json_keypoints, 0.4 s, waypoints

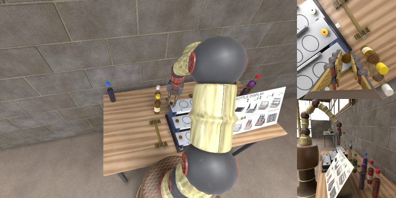R 449 -263 994, 1 1 -100, 78 63 2, 22. Base. Camera 41 150 1714, 55 -32 -77, -50 -87 0
{"arm": {"points": [447.4, -264.5, 1114.0, 432.6, -276.6, 993.7, 465.1, -250.2, 994.3]}, "base": [0.0, 0.0, 0.000]}

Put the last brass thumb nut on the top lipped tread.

{"arm": {"points": [438.0, -281.2, 1105.6, 426.4, -291.2, 985.5, 450.1, -270.0, 985.7]}, "base": [0.2, 0.7, 0.000]}
